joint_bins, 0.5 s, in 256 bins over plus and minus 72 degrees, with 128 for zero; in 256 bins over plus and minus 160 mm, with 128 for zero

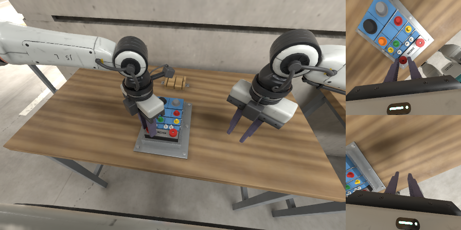R joints 86 46 -82 118 -90 96 110, 390 -171 112, 0 0 -100, -61 -79 0, 32. L joints 101 33 -104 113 -84 79 36, 397 112 87, 0 0 -100, -67 -74 0, 31. Torso joints 379. Base. Head 5 52. Camera 145 7 491, 62 6 -78, 10 -100 0

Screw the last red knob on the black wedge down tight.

128 128 128 128 128 128 128 64 131 126 125 128 130 125 234 62 128 128 128 128 128 128
